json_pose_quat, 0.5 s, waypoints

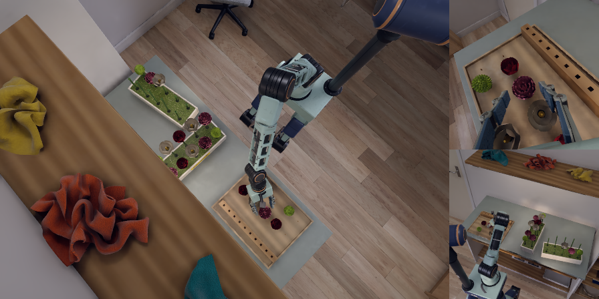R 573 260 78, 25 52 -82, 91 -42 0, 70. Base. Camera 647 80 1260, -13 -12 -98, -66 75 0
{"arm": {"position": [0.573, 0.260, 0.078], "rotation": [0.162, -0.803, -0.513, -0.256], "gripper": 0.070}, "base": [0.000, 0.000, 0.000]}

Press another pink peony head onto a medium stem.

{"arm": {"position": [0.582, 0.280, 0.047], "rotation": [0.161, -0.803, -0.513, -0.257]}}
